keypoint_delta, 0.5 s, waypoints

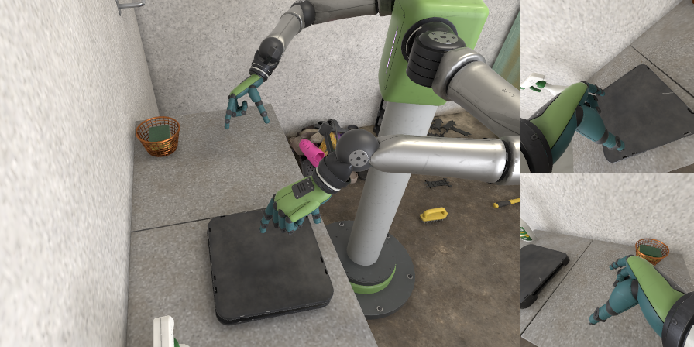R -43 621 852, 14 80 -59, -97 -1 -23, 72, tips 16 -12 123, 15 105 123, 6 44 74, -10 40 66, -22 39 59. L 59 602 470, -1 100 0, 98 1 21, 72, tips 15 12 123, 15 -106 123, 6 -44 74, -9 -40 67, -21 -39 60. Camera 763, 0 70 72, 100 1 0

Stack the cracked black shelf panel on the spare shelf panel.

done
